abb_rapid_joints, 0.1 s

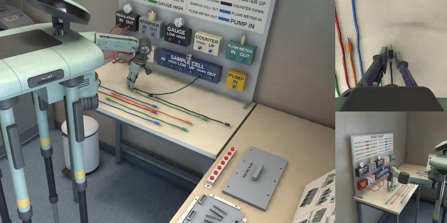R joints -72 108 90 109 -96 -98 -141, 657 195 33, -8 28 -96, 97 25 0, 20. Torso joints 616. Base. Camera -470 -1130 984, 62 57 -54, 71 -70 8
MoveAbsJ [-71.6,107.6,90.0,109.3,-96.2,-97.8,-141.0], vmax, fine, tool0;
g_MoveTo 19.7;
Set_torso [616.4];
Set_base [0.0,0.0,0.0];

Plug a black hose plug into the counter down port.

MoveAbsJ [-71.5,107.0,90.6,109.6,-95.4,-97.4,-141.4], vmax, fine, tool0;
Set_base [-0.1,0.0,0.0];
